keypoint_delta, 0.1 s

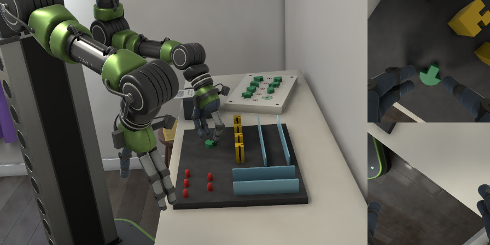R -129 482 756, 0 100 0, 63 0 -78, 126, tips 0 -75 146, 12 74 147, -12 74 147. L 13 601 1184, 0 100 0, 56 0 -83, 36, tips 0 27 145, 12 -26 146, -12 -26 146. Base. Camera 656, -4 42 90, 99 11 0

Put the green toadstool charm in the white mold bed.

R500500500 L500507500497500505502500497t500500500i500501500m500500500 B500500500
